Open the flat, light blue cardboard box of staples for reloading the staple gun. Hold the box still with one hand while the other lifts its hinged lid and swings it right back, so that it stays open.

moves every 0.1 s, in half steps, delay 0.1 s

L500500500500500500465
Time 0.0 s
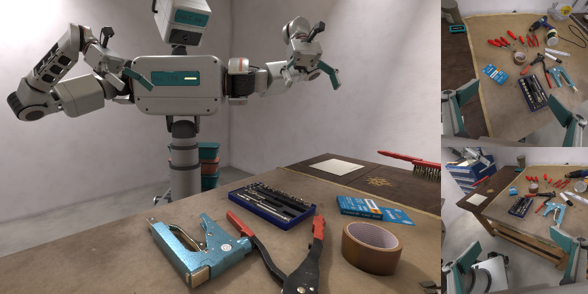C514 R438494432577560479474499403144e324509458 L574492424505574433401496488144e612468537

L509506495497496503500
L523518490493490508500
L543536481488482514500
L560552470480476522500
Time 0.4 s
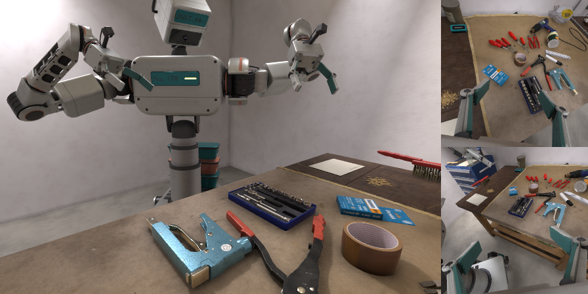C514 R438494432577560479474499403144e324509458 L576493423506572431402493484109e612469538

L567574458476470527500
L567594447473466530500e496556524
L550614436476466527500e510554487
L527626429480468522500e523552453
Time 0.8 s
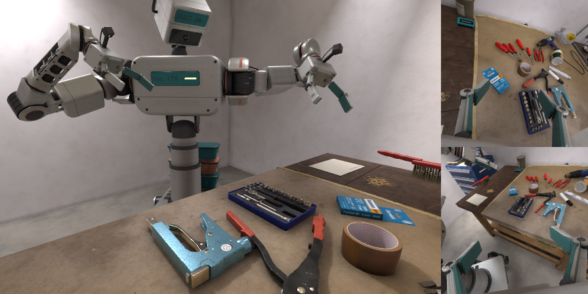C514 R438494432577560479474499403144e324509458 L587506415507564423408474470109e611476544

L503632424491470516500e536540407
L491634423503468508500e543526364
L485634425518462503500e543514321
L487628426530454501500e530514285
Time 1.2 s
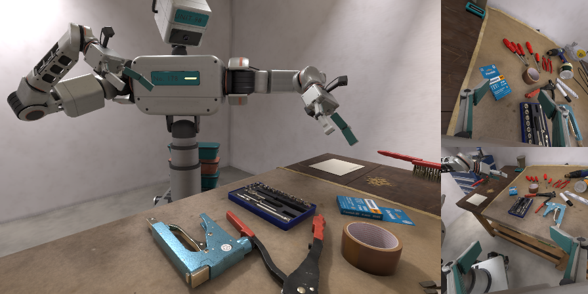C514 R438494432577560479474499403144e324509458 L589529403516562423418465455109e616484532

L487614432537448500500
L487596443539444499500
L490572455535440493500
L498548469532440485500
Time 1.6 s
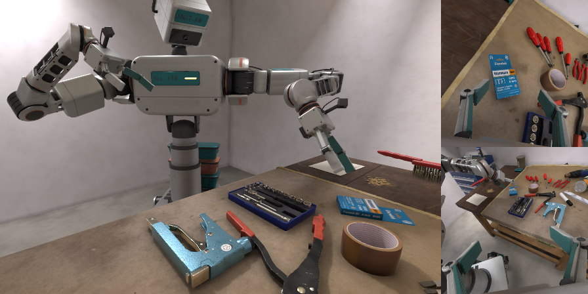C514 R438494432577560479474499403144e324509458 L587548392535576445436477427109e619486496

L504528480524446478500
L507514488518454473500
L507506494511464472500
L506500496507474477500
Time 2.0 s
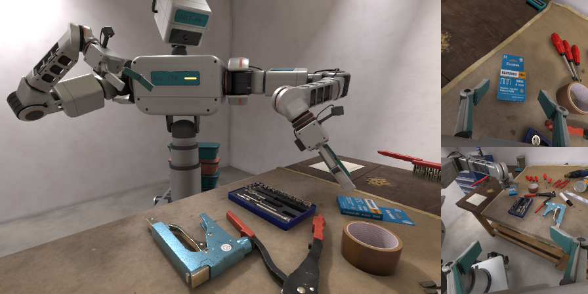C514 R438494432577560479474499403144e324509458 L588553389558576470460494408109e611489468

L505500498505486483500
hold
L500500500500498496500
hold
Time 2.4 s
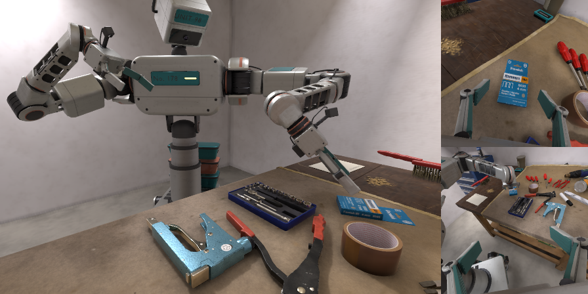C514 R438494432577560479474499403144e324509458 L588553388567571478468500405109e606490459

hold
hold
L509514495500500500492
L519530491
L527544487
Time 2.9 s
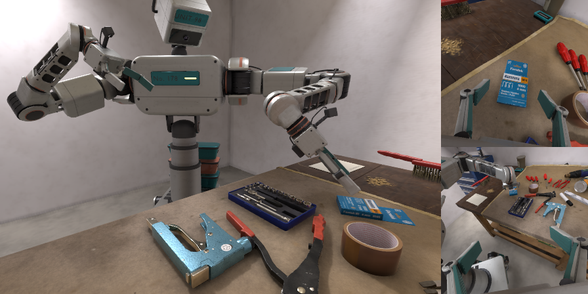C514 R438494432577560479474499403144e324509458 L588553388567571477468500405106e606490458

L528548485500500500494
L522546488
L516540492
L511534494
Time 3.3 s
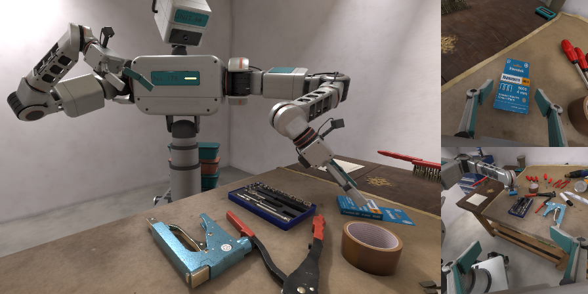C514 R438494432577560479474499403144e324509458 L593561386567570478469500405095e605493459

L508530497
hold
L503510499
hold
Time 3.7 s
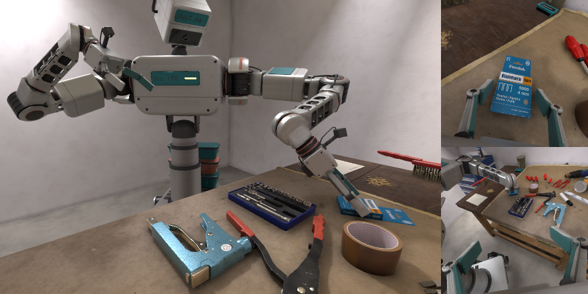C514 R438494432577560479474499403144e324509458 L595566385567570478469500405095e605495458

L500500500500500500480
hold
hold
hold
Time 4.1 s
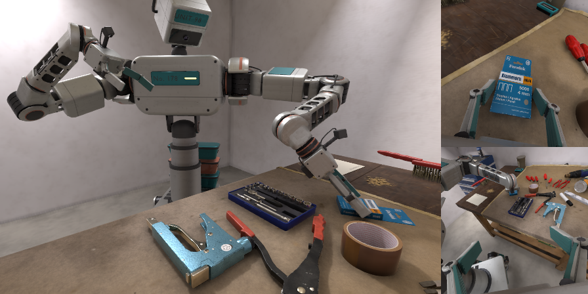C514 R438494432577560479474499403144e324509458 L595567385567570478468500405078e605495458

hold
L500492500
L500484500
L500468500
L500458500
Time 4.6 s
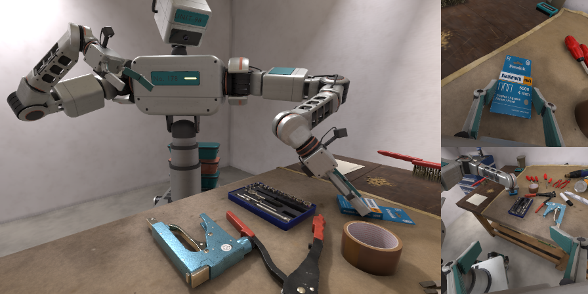C514 R438494432577560479474499403144e324509458 L595566385567570477468500405078e605494459

L500464500
hold
hold
L500498500
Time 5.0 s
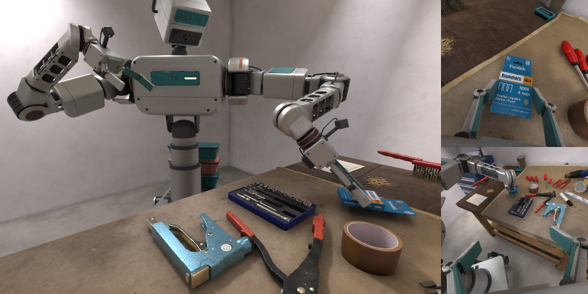C514 R438494432577560479474499403144e324509458 L595560385567571478468500405078e606493460

hold
hold
R501506492500502500460 L498478499500502500500
R504512484500502500460 L494458500500504500500
R505518478502502501460 L474442500500514500500
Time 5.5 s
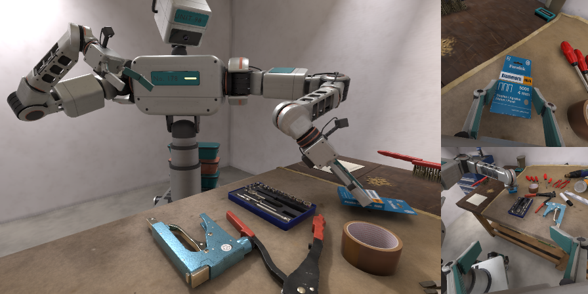C514 R438494432577560479474499403144e324509458 L595559385567570477468500405078e606492460

R505522476501502503460 L450444501500526500500
R508526471501504503460 L423460503500542500500
R509532463499506502460 L406480502500552500500
R510536459500506500460 L393494503500558500500e504496506
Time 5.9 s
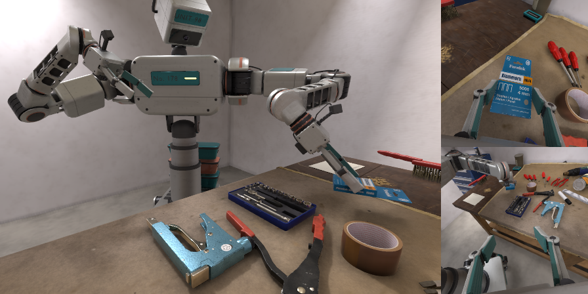C514 R439497428576561478473499404076e325510458 L587550385564571468456500410078e607490462

R512540455500506500460 L386500503502560501500
R512544451501506503460 L383500502502562501500
R513548447501506503479 L384500504502562501500
R516550446501508503500 L384500504499564502500
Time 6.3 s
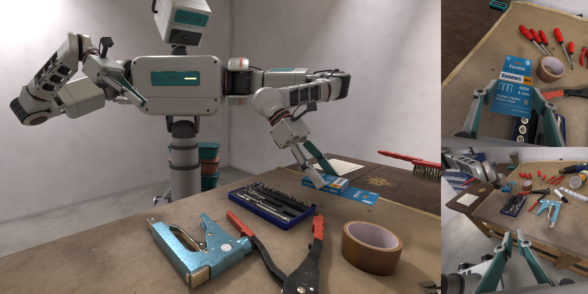C514 R441504420575562476470500405002e327514457 L569549385549571449428501431078e608490462

R516554446501508503500 L384500504499564502500
R514556445501508503500 L384500504499564502500
R514556445501508503500 L382500503500564500500
R514558445499508502500 L381500505500564500500
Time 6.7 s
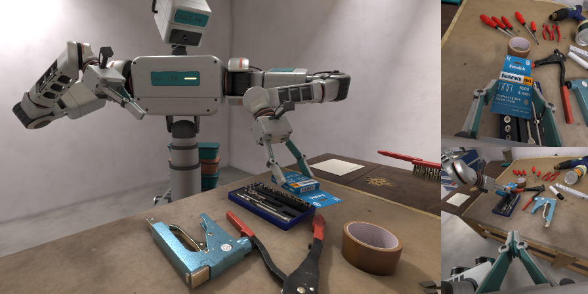C514 R444513411573563474466500406000e330517456 L549549386527571435408500462078e608491462

R516558446499508502500 L381500505499564502500
R515560448501508503500 L383498506499562502500e497500492
R516558450501506503500 L383498506499562502500e495494487
R516558450501506503500 L383500506499562502500
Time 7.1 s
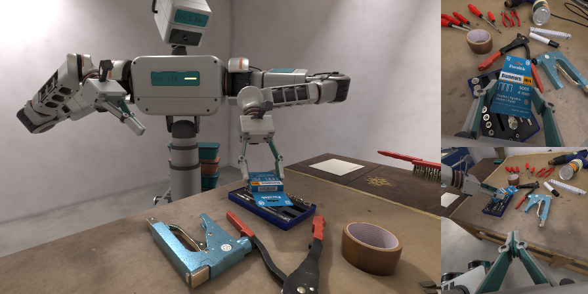C514 R446523402571564471462500408000e334521455 L529549387502571429400501498078e607492461

R515560452499506502500 L383500506499564502500
R515560454499508502500 L385502507502564501500
R514558456499508502500 L385502507502564501500
R513554458501506503500 L389512508501560503500
